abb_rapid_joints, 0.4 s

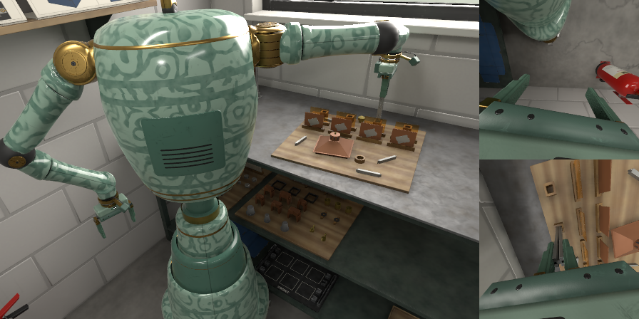R joints 94 97 -102 64 123 -95 -55, 255 -735 1015, -1 0 -100, -77 64 1, 15. L joints -10 52 -54 97 33 -55 103, 131 324 646, 1 1 -100, -56 83 0, 110. Torso joints 402. Base. Camera -825 -50 1497, 84 -9 -54, -14 -99 -6
T_ROB_R: MoveAbsJ [93.8,97.2,-102.0,64.5,123.5,-94.7,-54.8], vmax, fine, tool0;
T_ROB_R: g_MoveTo 15.5;
T_ROB_L: MoveAbsJ [-10.0,51.6,-54.3,96.6,33.2,-54.7,103.3], vmax, fine, tool0;
T_ROB_L: g_MoveTo 110.0;
Set_torso [401.8];
Set_base [0.0,0.0,0.0];

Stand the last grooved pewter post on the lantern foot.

T_ROB_R: MoveAbsJ [94.5,97.9,-98.8,65.5,123.5,-99.1,-52.4], vmax, fine, tool0;
T_ROB_R: g_MoveTo 0.0;
T_ROB_L: MoveAbsJ [-10.0,51.6,-54.3,96.6,33.2,-54.6,103.3], vmax, fine, tool0;
Set_base [0.0,-0.1,0.0];
